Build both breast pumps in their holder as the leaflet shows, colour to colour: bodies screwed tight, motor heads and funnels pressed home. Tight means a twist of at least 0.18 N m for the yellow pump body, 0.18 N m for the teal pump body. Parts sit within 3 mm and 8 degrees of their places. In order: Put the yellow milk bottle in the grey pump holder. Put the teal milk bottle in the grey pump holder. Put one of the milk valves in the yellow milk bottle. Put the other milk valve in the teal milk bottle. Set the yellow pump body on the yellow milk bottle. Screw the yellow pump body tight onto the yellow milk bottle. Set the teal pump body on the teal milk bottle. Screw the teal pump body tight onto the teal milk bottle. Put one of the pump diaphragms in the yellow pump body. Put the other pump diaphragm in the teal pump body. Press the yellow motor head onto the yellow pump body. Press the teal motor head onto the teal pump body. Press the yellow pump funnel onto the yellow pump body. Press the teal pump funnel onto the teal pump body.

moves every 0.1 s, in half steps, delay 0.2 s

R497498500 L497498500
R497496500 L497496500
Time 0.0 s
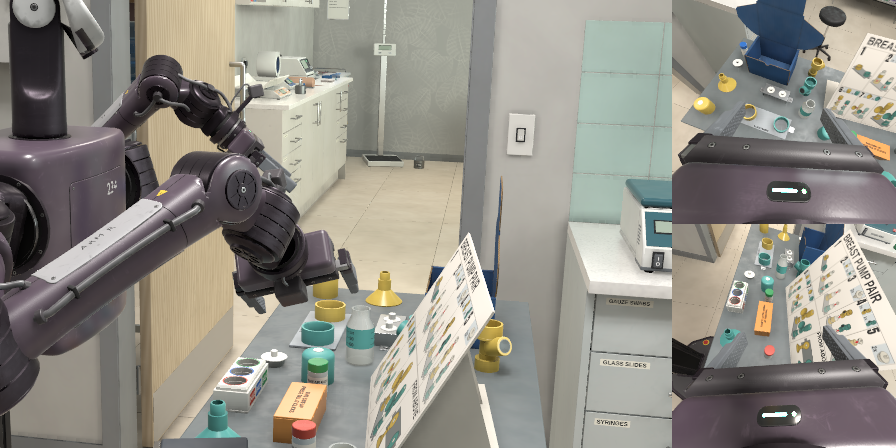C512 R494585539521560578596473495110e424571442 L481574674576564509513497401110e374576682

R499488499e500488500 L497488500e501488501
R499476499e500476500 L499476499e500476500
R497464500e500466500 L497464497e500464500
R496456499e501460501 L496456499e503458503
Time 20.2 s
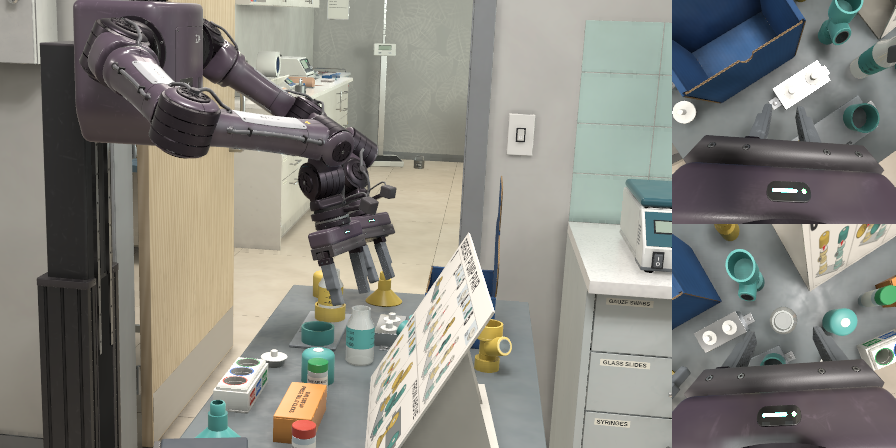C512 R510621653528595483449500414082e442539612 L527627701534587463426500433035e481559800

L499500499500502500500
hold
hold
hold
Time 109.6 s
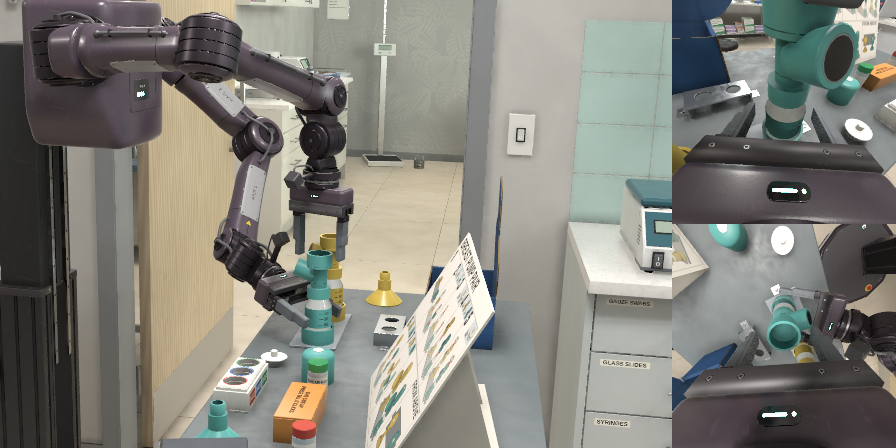C512 R495606673500600500412500548075e450511621 L498636672572531438435500424082e457568774

R464474460494440489460e468470456 L451470570503500503460
R461510452490424487500e469486457 L468468585504498507460e492474589
R462538453487418487500e472498463 L485466593506496509460e488464599
R467552457485416487470e476506467 L493468599507498510500e489450597
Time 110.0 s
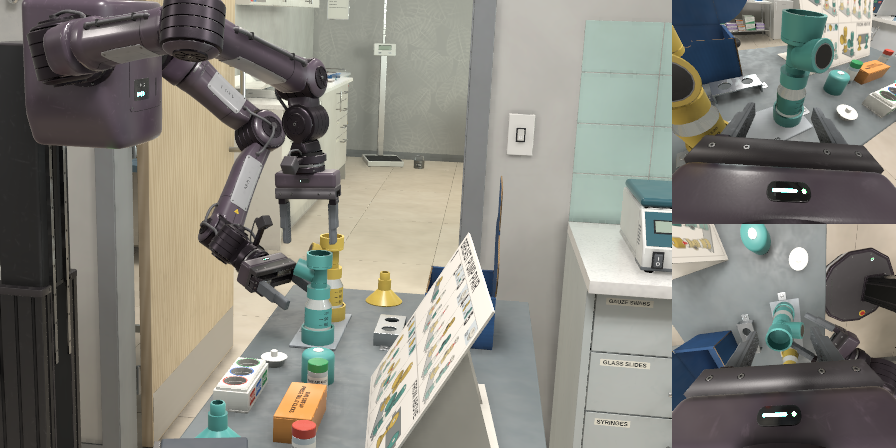C512 R490600667507600498401508515071e445503614 L488631685572534439435500424082e457565784

R468558459482416487500e478512471 L499468599507498510465e473446602
R466560460480416486500e475530466 L499470599508496511500e465440599
R464560460479418487500e469552457 L496468599508496511500
R462560459475418488500e459566453 L495468598508498511500
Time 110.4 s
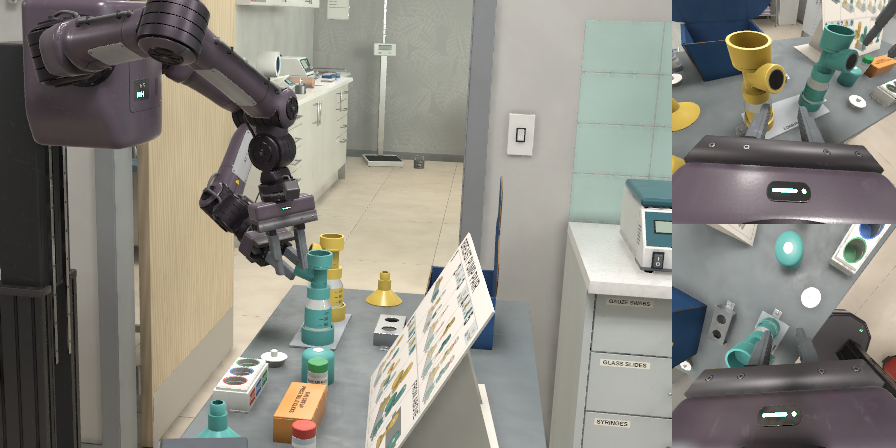C512 R483612657520598495414515451034e439504607 L487624707570543443437499422034e453556807

R466556460475422488500e454560456 L498470598508496511500e438426583
R472548466477432491500e448554458 L498470598508496511500e420428578
R480536474482446493500e455540468 L507472599508496511500
R483526483486462494500e468526478 L523476598511496514500
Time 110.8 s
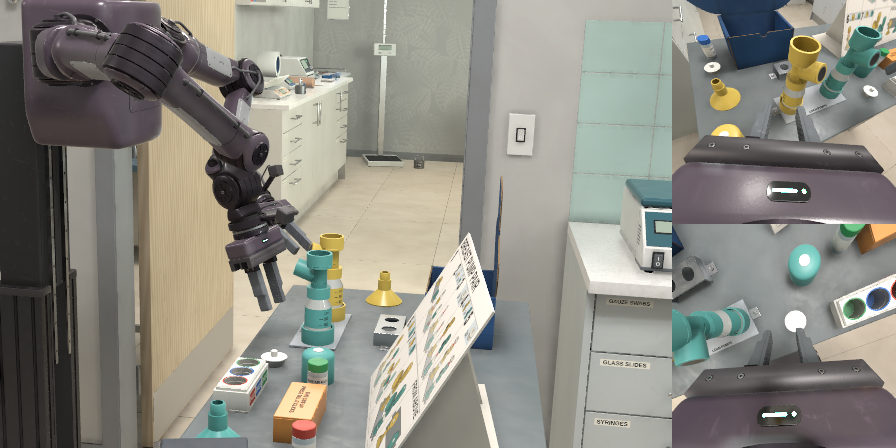C512 R475625648532594493458507409034e430516596 L486617729567553448440498420034e442539827

R490514490493480496500e479514487 L547488580511496517500
R497504497499492499500 L573504555511496517500
L590516529513496516500
L596524507511496514500
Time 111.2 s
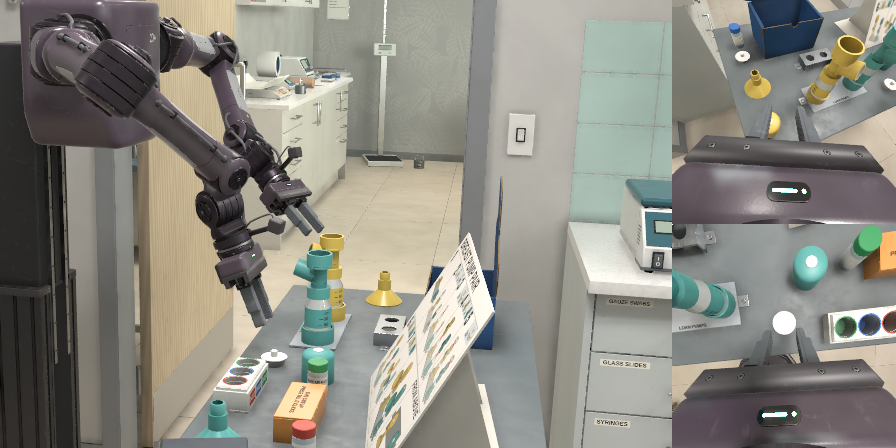C512 R472630645537593493481500402034e422523591 L494613748562564454442498418034e426525837

L596528493510496513500
L593528487510496513500
R496498499 L591528484508496511500e585512441
L591526484510498510500e581514434
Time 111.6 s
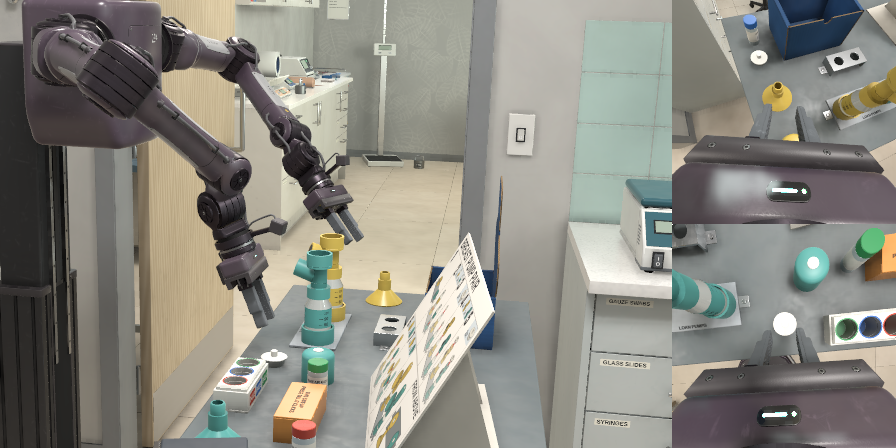C512 R473630645537593493482500402034e421523591 L516619750556573462445498416034e438527832

L592526485510498510500e576516429
L592530485508496511500
L588526487508496511500
L578520488508498509500
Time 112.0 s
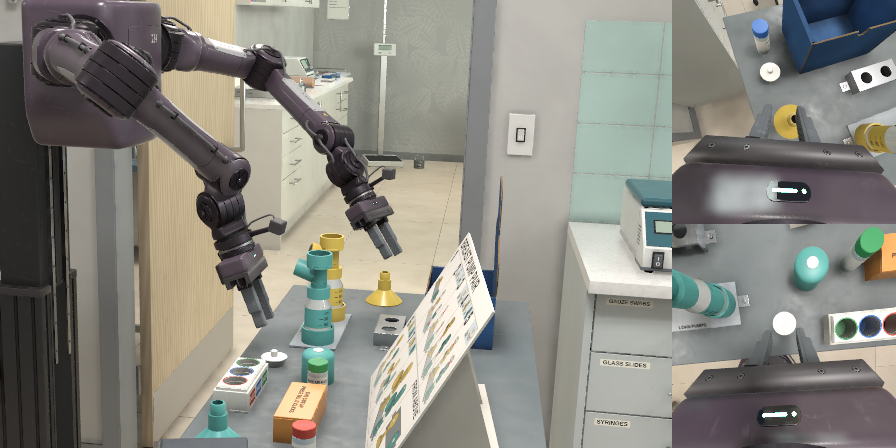C512 R473630645537593493482500402034e421523591 L537626746550580468447499415034e455530818

L559514492506498506500
L538510496504498504500
L518504499
L506500500
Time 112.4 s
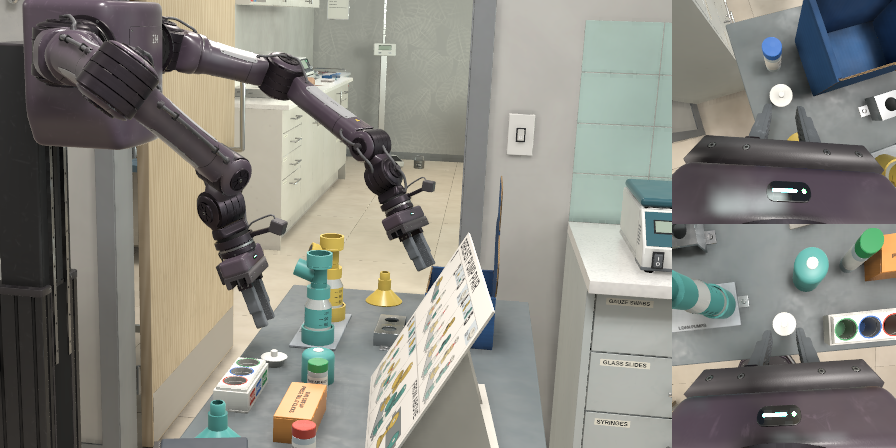C512 R473630645537593493482500402034e421523591 L553630744545585472449499414034e467534802

hold
hold
L497498500
hold
hold
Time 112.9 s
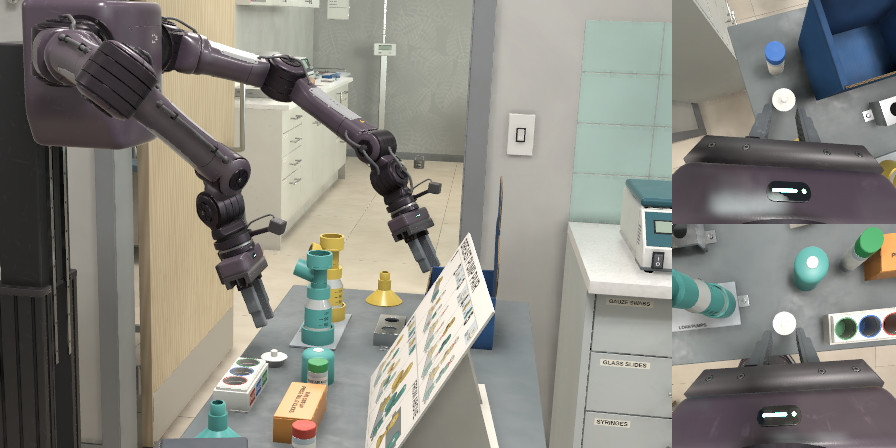C512 R473630645537593493482500402034e421523591 L555631744544585473449500414034e468534798

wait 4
L499496499
hold
hold
hold
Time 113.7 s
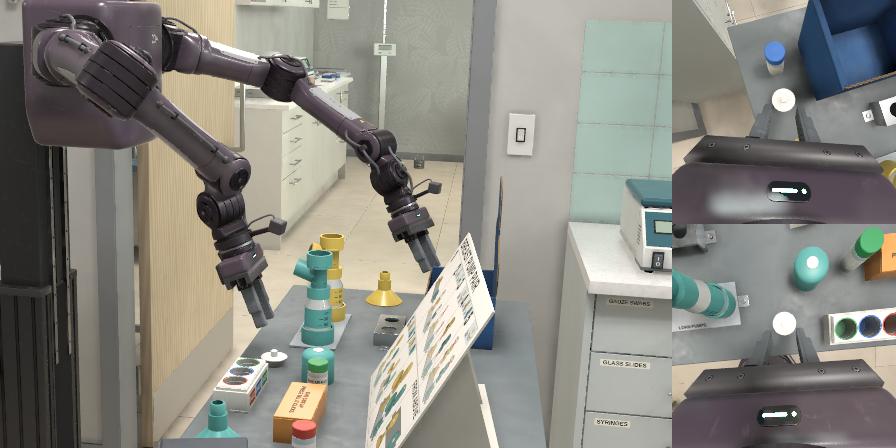C512 R473630645537593493482500402034e421523591 L555631743545585473449500414034e468534798

L506514497
L516532490501500501500
L521544485
L523546483
L519538487
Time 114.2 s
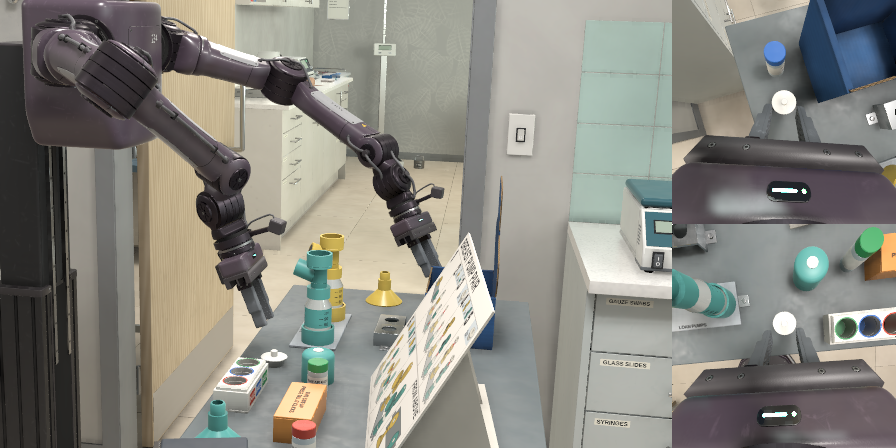C512 R473630645537593493482500402034e421523591 L557634742544586474449500414034e470537794

L510524493
L503510497
hold
hold
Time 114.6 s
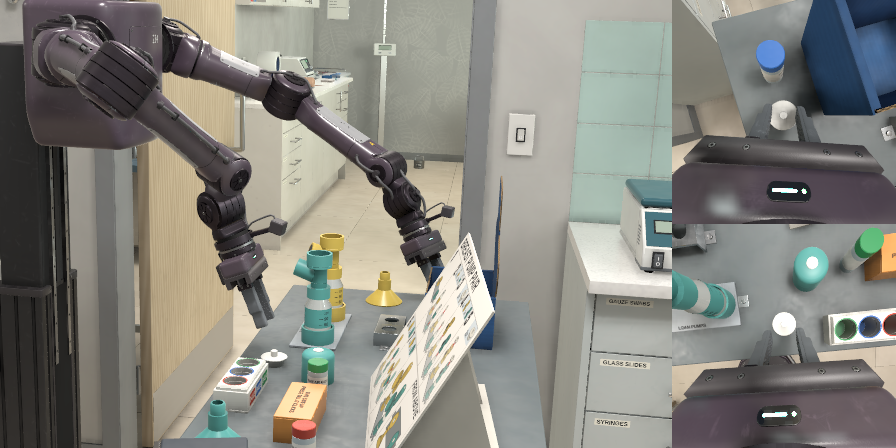C512 R473630645537593493482500402034e421523591 L562643739544586474449500414034e471543782

hold
hold
L494498503
L491498503500498500475
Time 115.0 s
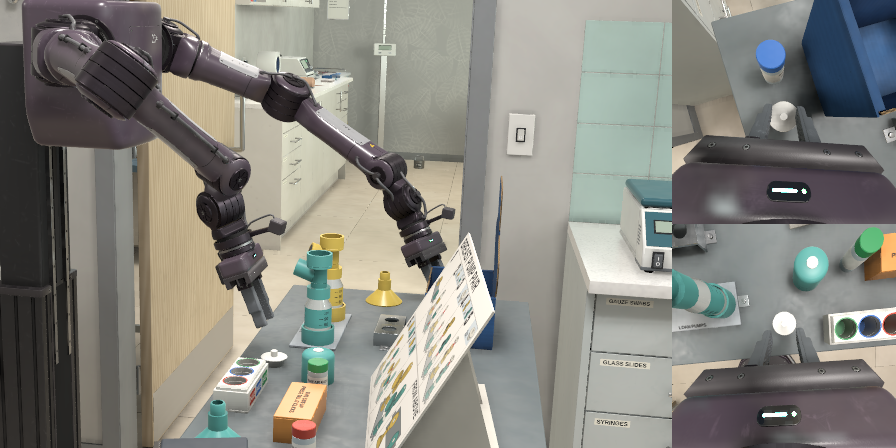C512 R473630645537593493482500402034e421523591 L563644739544586474449500414034e471544781

hold
L494498503
hold
hold
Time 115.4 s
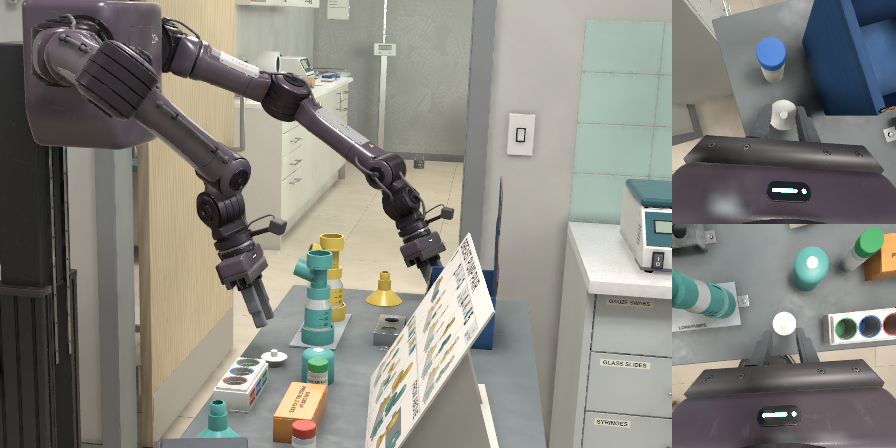C512 R473630645537593493482500402034e421523591 L562644739544586474450500414030e471543782

hold
L497494500
L496478501
L492456500
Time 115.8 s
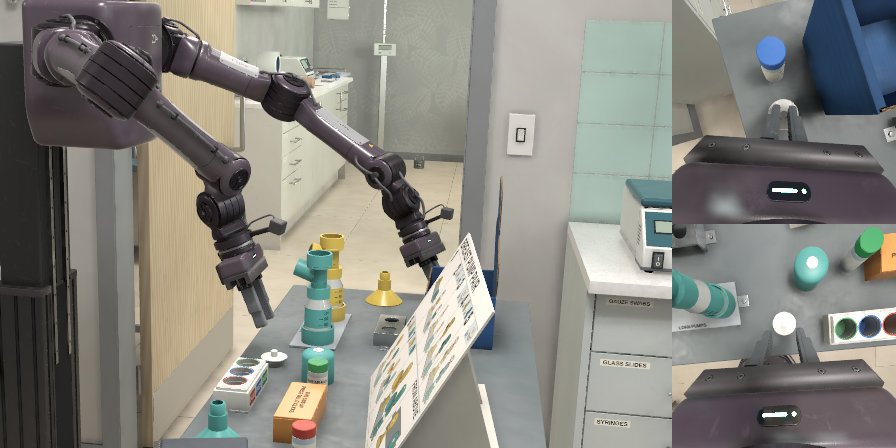C512 R473630645537593493482500402034e421523591 L562644740544586474450500414011e471543782

L477434494
L456424487
L437424478
L425430472
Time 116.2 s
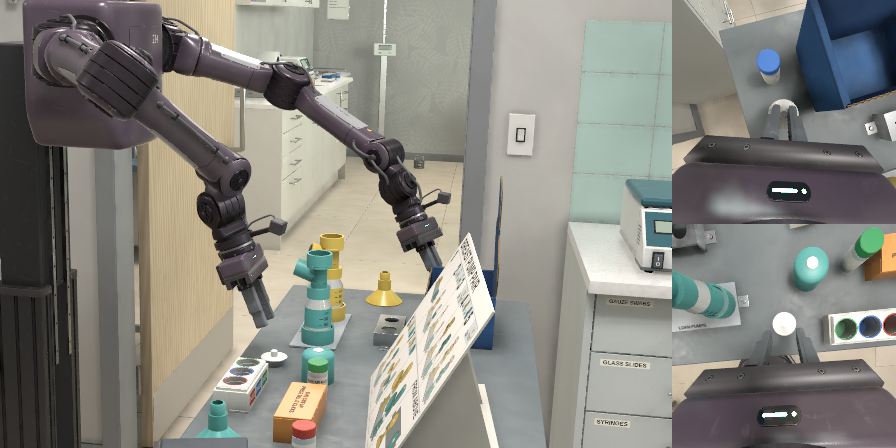C512 R473630645537593493482500402034e421523591 L559633738544586474450500414011e471538789

L421432471
L420434469
L420436469e488468528
L420434469
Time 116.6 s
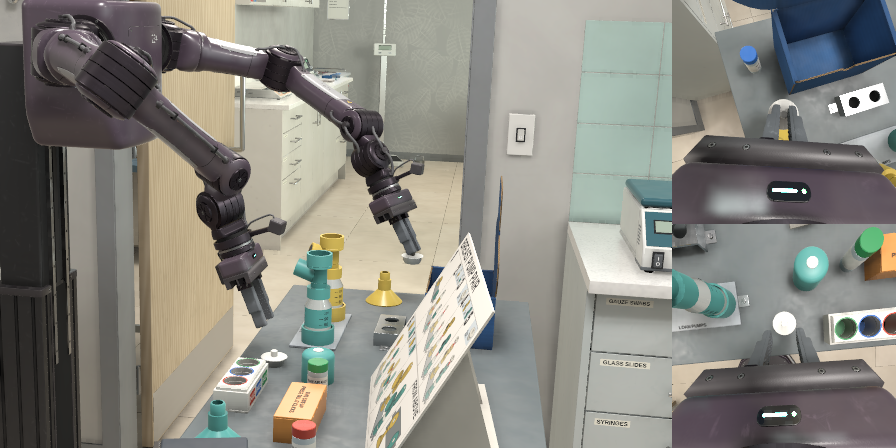C512 R473630645537593493482500402034e421523591 L542617733544586474450500414011e467529803

L420434469
L421436471
L428442472
L439450475
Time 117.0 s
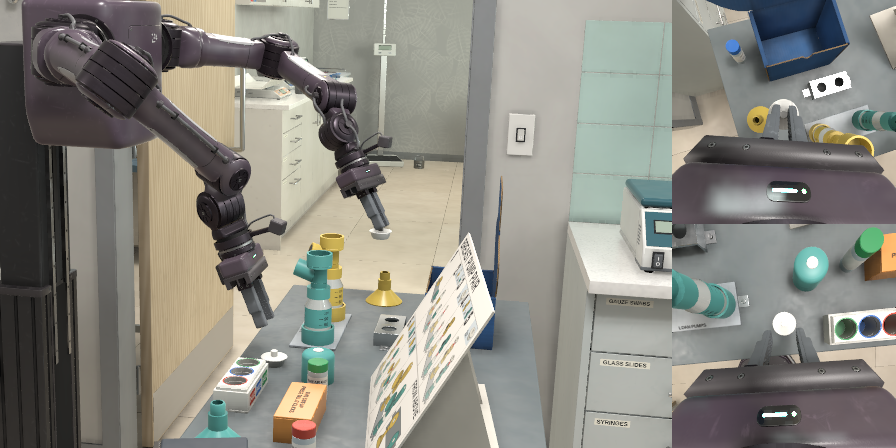C512 R473630645537593493482500402034e421523591 L525603726544586474450500414011e464523809

L455464483
L470476490
L486488494
hold
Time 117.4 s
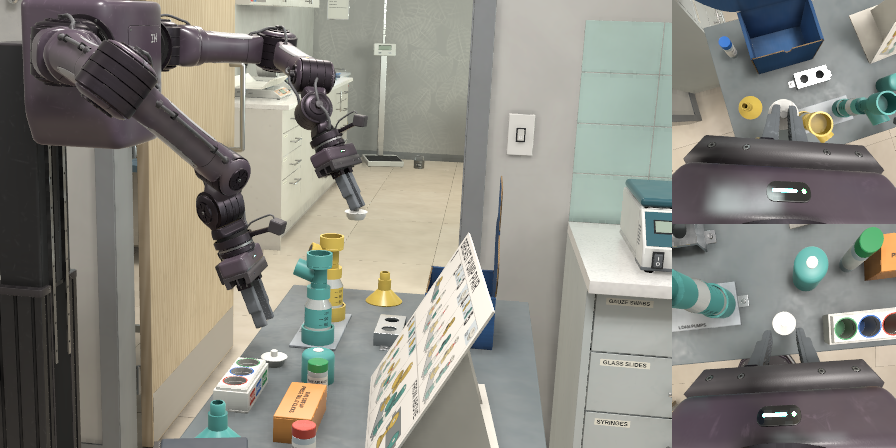C512 R473630645537593493482500402034e421523591 L513593721544586474450500414011e463519810

hold
hold
hold
L486502489
L476508473
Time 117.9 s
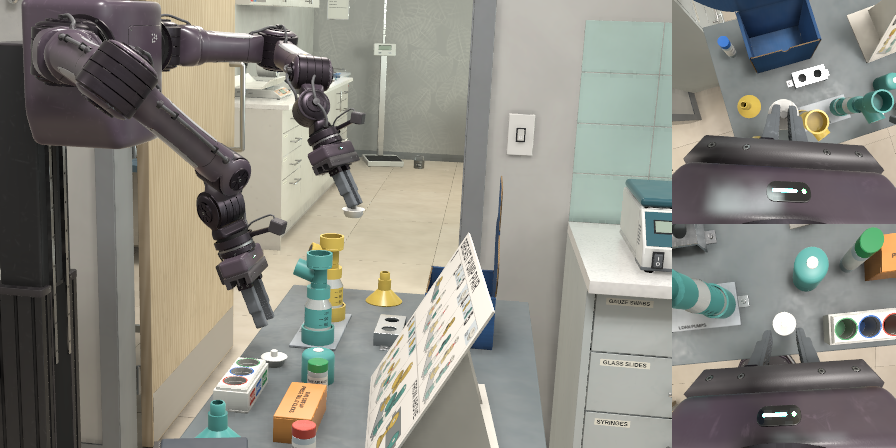C512 R473630645537593493482500402034e421523591 L512592721544586474450500414011e464519810

L468512461
L465512456e526500461
L467510457e523502458
L471508464
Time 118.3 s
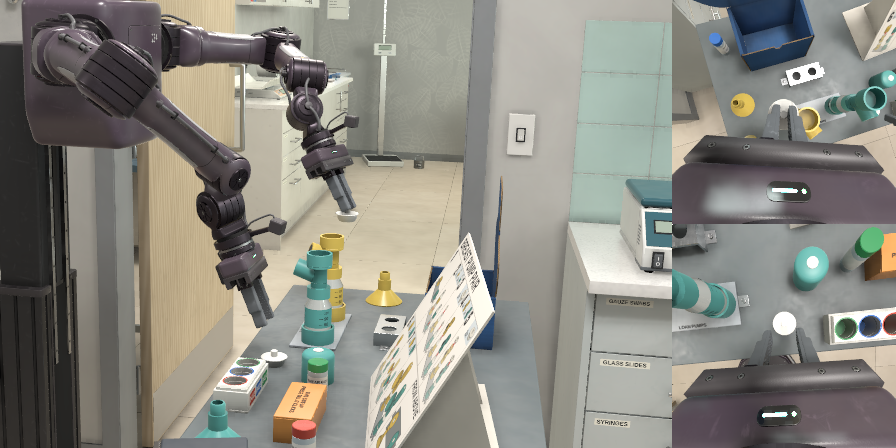C512 R473630645537593493482500402034e421523591 L508594716544586474450500414011e466520806

L479506479
L489504491
L493508499
L496516501
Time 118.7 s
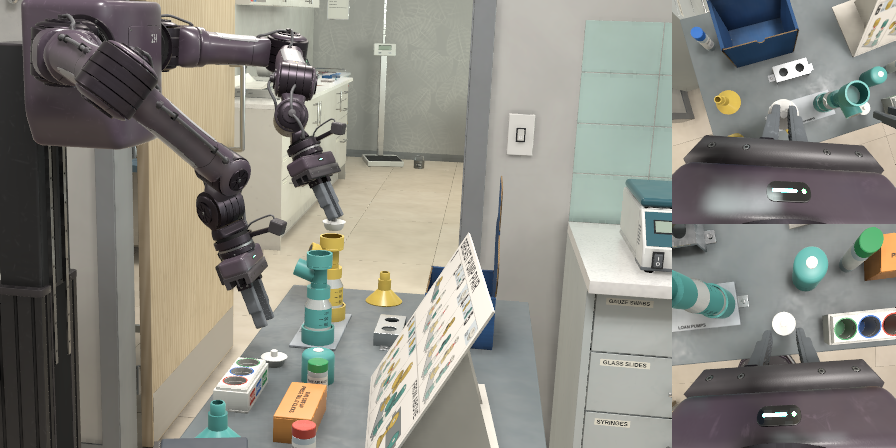C512 R473630644537593493482500402034e421523591 L502596707544586474450500414011e470521799

L499520501
L499522501
L499518501
L499512501
